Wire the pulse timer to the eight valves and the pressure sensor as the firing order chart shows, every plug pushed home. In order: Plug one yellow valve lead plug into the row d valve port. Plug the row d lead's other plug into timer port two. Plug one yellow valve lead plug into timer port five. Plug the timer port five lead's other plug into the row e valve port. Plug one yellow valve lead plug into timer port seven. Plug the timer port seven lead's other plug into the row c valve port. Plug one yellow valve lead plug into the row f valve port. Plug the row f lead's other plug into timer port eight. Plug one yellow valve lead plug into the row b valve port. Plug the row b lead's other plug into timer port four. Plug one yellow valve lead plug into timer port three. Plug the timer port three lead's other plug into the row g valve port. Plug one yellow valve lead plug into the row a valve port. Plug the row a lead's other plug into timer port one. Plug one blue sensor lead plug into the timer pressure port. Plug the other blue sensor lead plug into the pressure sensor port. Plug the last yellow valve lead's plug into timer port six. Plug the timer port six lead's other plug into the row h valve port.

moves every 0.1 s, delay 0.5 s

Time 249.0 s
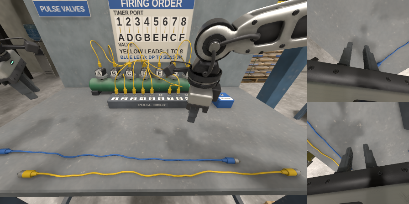C532 R536555319509598516529483594026e595488279 L397545334494596526538527412026e379512253 E500532

R523508489493494489500 L489518480490511513500
R519515491493494490500 L490524483490511512500
R512522495494494491500 L493527490491509510500
R506524497495496493500 L496526495493506508500
R502516499497498496500 L499516498496503505500
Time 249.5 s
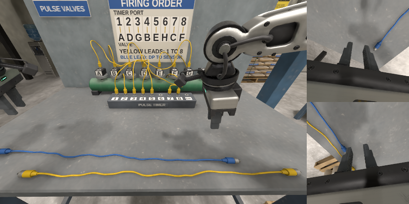C532 R548555313525597506516489598026e597487276 L391551323477597512516516403026e377514251 E500532

L500506499
R500500500
hold
hold
B492500500
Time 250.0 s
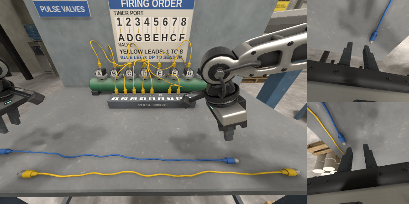C532 R557564308541591499504499600026e596490280 L386564315459591502497501400026e376518250 E500532

B479500500
B469500500
B472500500
hold
hold
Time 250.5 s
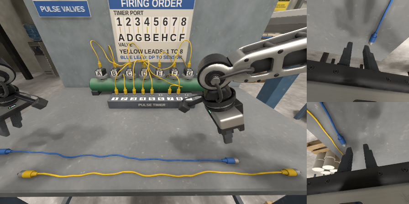C532 R557565308542591498504500600026e595490281 L386565315458591501497500400026e376518251 E500532

hold
hold
hold
hold
R503508499 L496508500500498500500
